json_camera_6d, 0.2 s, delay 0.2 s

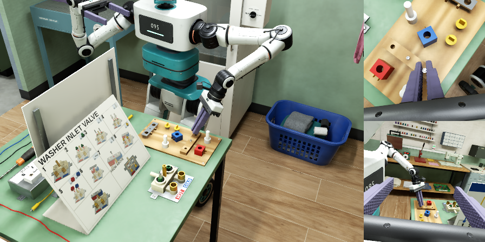R -284 -447 1564, 80 44 -40, -58 45 -68, 128. L 57 39 1557, -44 80 41, -30 -56 77, 9. Base. Camera 992, 0 -81 -59
{"right": {"position": [-0.284, -0.447, 1.564], "rotation": [0.118, -0.776, -0.619, -0.584, 0.450, -0.675], "gripper": 0.128}, "left": {"position": [0.057, 0.039, 1.557], "rotation": [-0.845, -0.217, -0.488, -0.300, -0.564, 0.770], "gripper": 0.009}, "base": [0.000, 0.000, 0.000]}

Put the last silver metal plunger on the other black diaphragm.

{"right": {"position": [-0.284, -0.447, 1.565], "rotation": [0.118, -0.776, -0.619, -0.584, 0.450, -0.676], "gripper": 0.128}, "left": {"position": [0.048, 0.018, 1.517], "rotation": [-0.827, -0.187, -0.531, -0.359, -0.551, 0.753], "gripper": 0.006}, "base": [0.000, 0.000, 0.000]}
